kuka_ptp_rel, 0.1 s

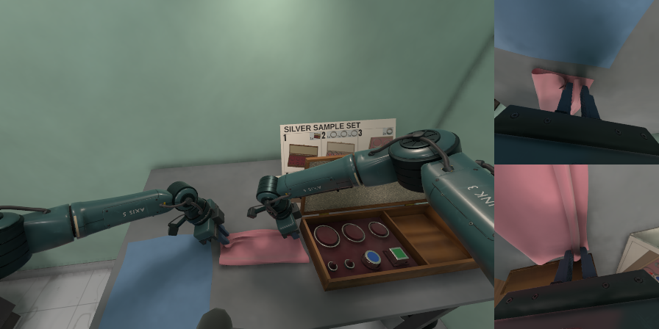R joints 87 23 -122 86 -102 80 -21, 467 -206 21, -1 -43 -90, 100 -2 0, 16. L joints 70 24 -96 81 -89 53 -40, 475 8 22, -2 -44 -90, 100 -4 -1, 16. Torso joints 426. Base. Head -8 37. Camera 115 -12 568, 79 -11 -60, -13 -99 0

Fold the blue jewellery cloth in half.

R: PTP_REL {A1 -0.11, A2 -0.26, A3 0.17, A4 -1.22, A5 0.20, A6 -0.06, A7 -0.97}
L: PTP_REL {A1 -0.02, A2 -0.44, A3 0.33, A4 -1.29, A5 0.59, A6 0.34, A7 -1.06}
